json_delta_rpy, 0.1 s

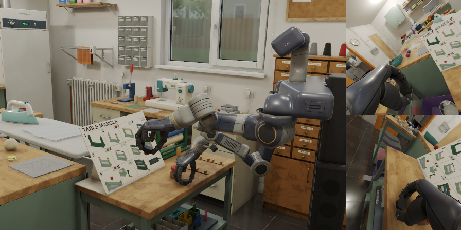R 456 -19 21, 0 0 -100, 72 69 0, 30, tips 15 25 124, 24 70 125, 7 70 125, -10 40 66, -21 39 60. L 472 349 281, 34 3 -94, -94 -8 -34, 25, tips 16 -26 124, 24 -66 125, 6 -66 125, -10 -43 56, -22 -42 51. Base. Camera 18 1348 644, 34 -91 -22, -94 -35 3

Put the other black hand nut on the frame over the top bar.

{"right": {"grip": 0.26, "thumb": {"thumb_x": 0.5, "thumb_y": 5.2, "thumb_z": -0.4}, "index": {"index_x": -0.3, "index_y": -3.0, "index_z": 0.0}, "middle": {"middle_x": -0.5, "middle_y": -2.3, "middle_z": -0.5}}, "left": {"grip": 0.11}}
